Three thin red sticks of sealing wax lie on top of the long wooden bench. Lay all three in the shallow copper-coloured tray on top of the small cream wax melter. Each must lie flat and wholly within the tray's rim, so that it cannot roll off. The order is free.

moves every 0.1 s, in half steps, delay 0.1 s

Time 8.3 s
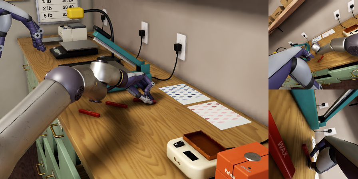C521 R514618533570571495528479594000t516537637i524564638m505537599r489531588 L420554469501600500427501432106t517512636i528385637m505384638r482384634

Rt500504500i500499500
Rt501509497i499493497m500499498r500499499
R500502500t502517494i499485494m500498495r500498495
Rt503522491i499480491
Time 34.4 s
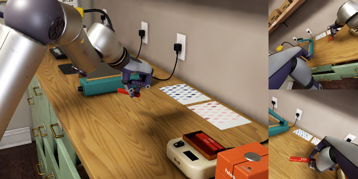C521 R506592480499597525589489544000t515538637i523560638m506532580r489528571 L408554477502600499433500426106t517512636i528385637m505384638r482384634

R577496426496518498500
R573498424496518498500
R570500421495520497500t504511497
R566500419495520497500
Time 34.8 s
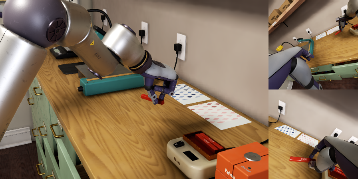C521 R523591463504597522594489532000t516538637i523560638m505532580r489528571 L408554477502600499433500426106t517512636i528385637m505384638r482384634

R564502416495518497500
R560502414494518499500
R557504411493520501500
R551506413492518499500t504512496i499488495
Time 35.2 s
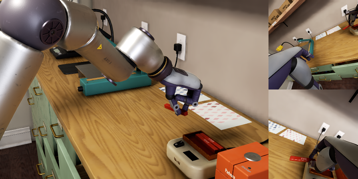C521 R536592444508598517598489519000t516538637i523560638m506532580r489528571 L408554477502600499433500426106t517512636i528385637m505384638r482384634

R544510417492516499500t504514496i499486495
R531514432492512499500t504512497i499489496
R520516448493510501500t504514496i499486494
R512516470494506502500t504512496i499488495m500500498
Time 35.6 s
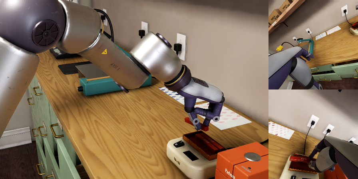C521 R544595428509599511599490510000t516538637i523560638m505532580r489528571 L408554477502600499433500426106t517512636i528385637m506384638r482384634

R506514488495502504500t504511497i499490496
R503510498
hold
R500500500499502498500
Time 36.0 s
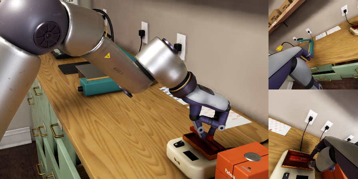C521 R544597427507599509599492509000t516538637i523560638m506532579r489528571 L408554477502600499433500426106t517512636i528385637m506384638r482384634

hold
R498500501500500500500
hold
R500506500500498500500
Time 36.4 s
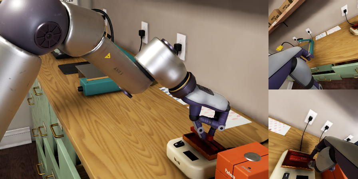C521 R544597427508599509599491508000t516538637i523560638m506532579r489528571 L408554477502600499433500426106t517512636i528385637m505384638r482384634

R502516499500496503500
R501520502498494504500
R501520502497494505500
R500520500497496502500
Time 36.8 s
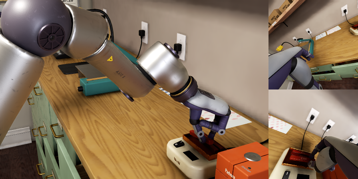C521 R544601427505600507599495512000t517538637i523560638m505532579r489528571 L408554477502600499433500426106t517512636i528385637m505384638r482384634

R500516500498498501500
R500512500
R500508500
hold
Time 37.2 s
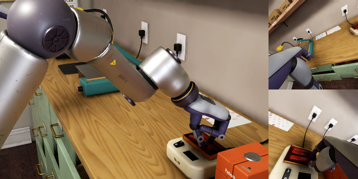C521 R544604427504600507599495513000t517538637i523560638m505532579r489528571 L408554477502600499433500426106t517512636i528385637m505384638r482384634

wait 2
Rt502506499i500495498m500500499
Rt499500500i500499500m500500501
Rt500499500i500501500m500500499
Rt500498500i500501500m500500499
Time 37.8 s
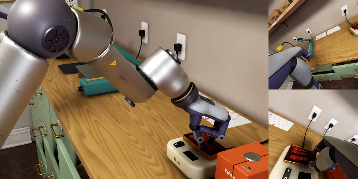C521 R544604427504600507599495513000t516536637i523562639m505533579r489528571 L408554477502600499433500426106t517512636i528385637m505384638r482384634

Rt500498500i500502500m500500499
Rt500498500i500503500
Rt501493500i501509500m500500506r500500507
Rt500489499i501514499m500502513r500501510
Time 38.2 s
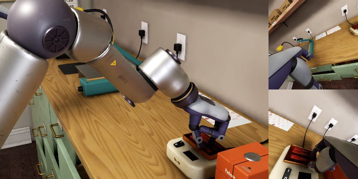C521 R544604427504600507599495513000t516534637i524564639m505532579r489528571 L408554477502600499433500426106t517512636i528385637m505384638r482384634

Rt500485499i501516499m500502513r500502510
Rt500485500i501515500m500503511r500502510
Rt500491500m500502507
Rr500501505
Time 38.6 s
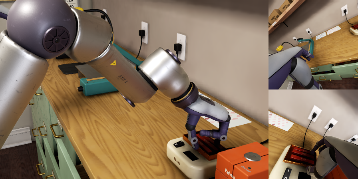C521 R544604427504600507599495513028t516516637i526585638m505535596r489530586 L408554477502600499433500426106t517512636i528385637m505384638r482384634

Rm500501502
hold
Rm500501501
Rm500500501
hold
R500498500
hold
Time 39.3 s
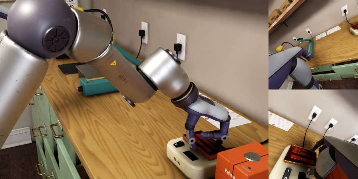C521 R544604427504600507599495513030t516515637i526586638m505536599r489531588 L408554477502600499433500426106t517512636i528385637m506384638r482384634

R501496502
R501492502
R500486500503498498500
R498472497503498495500
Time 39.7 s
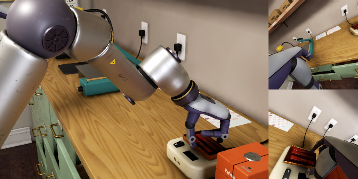C521 R544602427505600508599494514030t516515637i526586638m506536599r489531588 L408554477502600499433500426106t517512636i528385637m506384638r482384634

R492456493505500493500
R474452487506498495500
R450454473505496496500
R433458464503496498500
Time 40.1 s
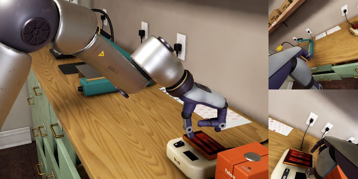C521 R537591423509599512598489515030t516515637i526586638m505536599r489531588 L408554477502600499433500426106t517512636i528385637m506384638r482384634

R428464460503494500500
R436466464503494500500
R453462473505496496500
R472462484505498496500
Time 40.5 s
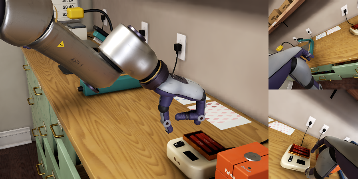C521 R525584416511598515597487518030t516515637i526586638m506536599r489531588 L408554477502600499433500426106t517512636i528385637m506384638r482384634

R485468491505498496500
R495480497503498498500
R499492498
hold
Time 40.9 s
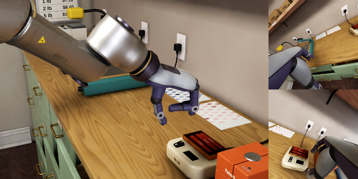C521 R523579415513598517597484518030t516515637i526586638m505536599r489531588 L408554477502600499433500426106t517512636i528385637m506384638r482384634

hold
hold
hold
hold
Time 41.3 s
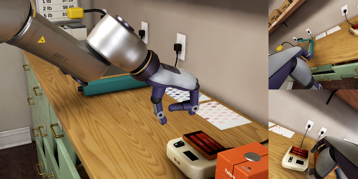C521 R524579415513598517597484518030t516515637i526586638m505536599r489531588 L408554477502600499433500426106t517512636i528385637m506384638r482384634

hold
hold
hold
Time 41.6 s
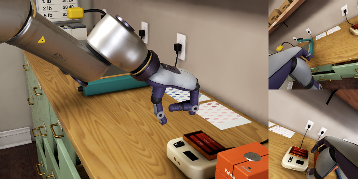C521 R524579415513598517597484518030t516515637i526586638m506536599r489531588 L408554477502600499433500426106t517512636i528385637m506384638r482384634

hold
hold
hold
hold
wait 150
done
